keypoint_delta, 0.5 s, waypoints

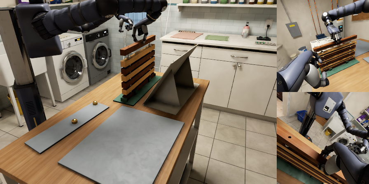R 7 254 1121, -1 100 -1, -91 -1 42, 22, tips 15 29 124, 23 66 125, 6 66 125, -10 42 56, -21 38 54. L -90 246 1370, -3 85 -52, -85 25 47, 19, tips 17 -23 107, 17 -71 108, 6 -44 74, -10 -40 66, -22 -39 59. Base. Camera 550, -1 46 89, 100 1 0

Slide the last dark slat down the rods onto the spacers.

R500517500486499505513500493t504535484i498481494m500482492r500500499l501500501 L500500500496501502503499498t500500500i500500500m500500500r500500499l500500500 B500500500
